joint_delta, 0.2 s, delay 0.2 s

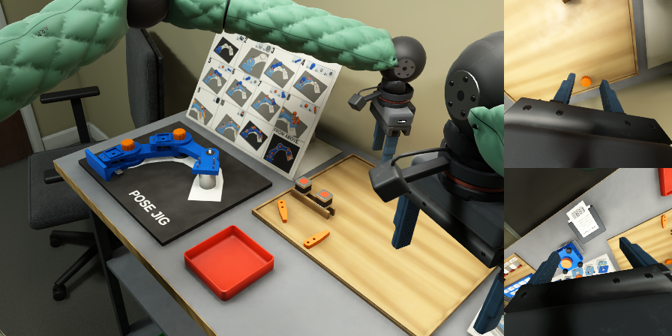R joints 112 71 -86 132 -69 103 -99, 526 -332 299, 0 0 -100, 32 95 0, 110. L joints 106 14 -115 70 112 -76 13, 938 -19 113, -1 0 -100, 60 80 0, 47. Torso joints 608. Base. Camera 160 -435 663, 56 59 -58, 73 -68 1

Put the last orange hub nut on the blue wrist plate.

R501499501501501500502500 L460444484399508515580500 T499 B500500500
